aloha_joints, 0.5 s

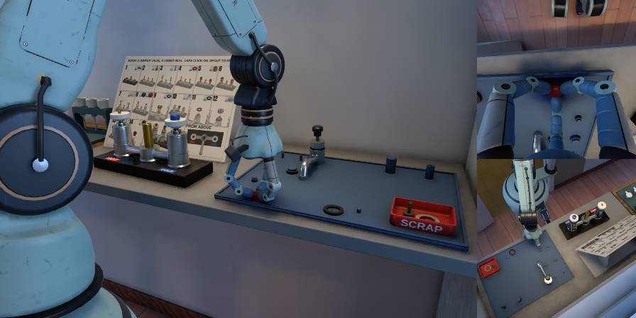R joints 21 8 129 7 34 -85, 315 -125 12, 0 0 -100, 52 85 0, 16, tips 0 -18 132, 14 7 132, -12 7 132. Torso joints 193. Base. Camera -257 -404 308, 83 46 -32, 48 -88 -2
[0.361, 0.144, 2.244, 0.121, 0.586, -1.480, 0.11, 0.000, -0.018, 0.132, 0.014, 0.007, 0.132, -0.012, 0.007, 0.132, 0.193, 0.000, 0.000, 0.000]

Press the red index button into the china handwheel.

[0.285, 0.008, 2.212, 0.079, 0.747, -1.362, 0.01, 0.000, -0.008, 0.126, -0.001, 0.000, 0.121, 0.001, -0.001, 0.121, 0.193, 0.000, 0.000, 0.000]
